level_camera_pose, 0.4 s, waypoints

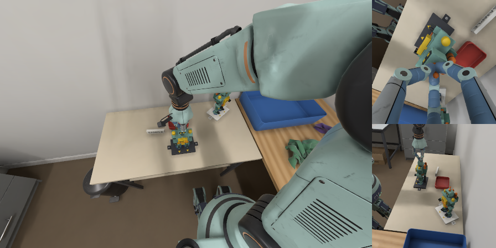R -20 477 284, 0 100 0, -22 0 98, 0, tips 0 -5 146, 7 5 146, -8 5 146. Base. Camera 705, 0 85 53, 100 0 0
R495619321500600500478500598000t500500500i500500500m500500500 B500500500

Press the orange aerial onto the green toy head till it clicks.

R495619321500600500478500598003t500497500i502501500m498501500
